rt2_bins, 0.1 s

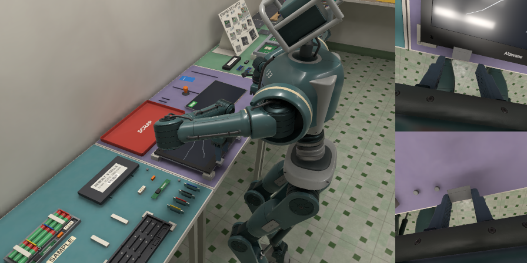R 241 -364 61, 0 -1 -100, -8 -100 1, 35. L 261 79 78, 0 0 -100, -7 -100 0, 54. Base. Camera -59 1031 937, 33 -73 -60, -92 -40 -1

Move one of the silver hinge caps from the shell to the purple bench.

0 128 127 120 128 128 128 255 128 128 128 128 128 128 130 128 128 128
